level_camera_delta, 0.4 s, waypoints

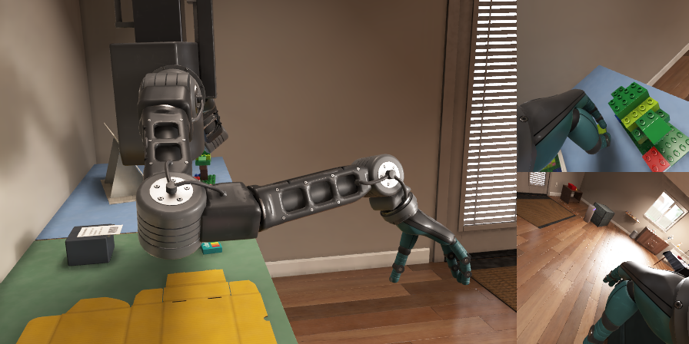R 297 407 846, 0 100 0, 100 0 5, 96, tips 15 -12 123, 21 106 124, 4 106 125, -13 107 122. L -327 444 2148, 0 100 0, -6 0 -100, 1, tips 16 -35 122, 16 -59 123, 6 -43 72, -10 -40 64. Base. Camera 1334, -1 23 97, 100 3 0

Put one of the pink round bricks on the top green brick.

R500500500500500500500t500500500 L498516501501501501518t500513502i499489502m500499502r500500502 B500500500
